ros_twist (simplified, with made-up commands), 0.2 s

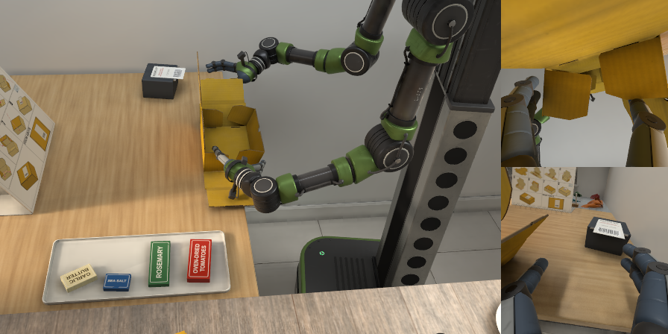R 613 -300 76, 95 22 -23, 27 -94 20, 110, tips 0 -64 145, 12 63 147, -12 62 147. L 500 101 55, 6 -94 -35, 95 -5 32, 126, tips 0 75 146, 12 -73 146, -12 -74 147. Base. Camera 462 1388 1096, 0 -77 -64, -100 -4 5

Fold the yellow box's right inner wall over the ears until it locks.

right_twist: {linear: {x: 0.059, y: 0.078, z: 0.079}, angular: {x: 0.06, y: 0.21, z: 0.16}}
right_gripper: {position: 0.111}
right_thumb: {thumb_x: 0.000, thumb_y: 0.000, thumb_z: 0.000}
right_index: {index_x: 0.000, index_y: 0.000, index_z: 0.000}
right_middle: {middle_x: 0.000, middle_y: 0.000, middle_z: 0.000}
left_twist: {linear: {x: 0.000, y: 0.000, z: 0.000}, angular: {x: 0.00, y: 0.00, z: 0.00}}
left_gripper: {position: 0.117}
left_thumb: {thumb_x: 0.000, thumb_y: 0.000, thumb_z: 0.000}
left_index: {index_x: 0.000, index_y: 0.000, index_z: 0.000}
left_middle: {middle_x: 0.000, middle_y: 0.000, middle_z: 0.000}
cmd_vel: {linear: {x: 0.000, y: 0.000}, angular: {z: 0.00}}
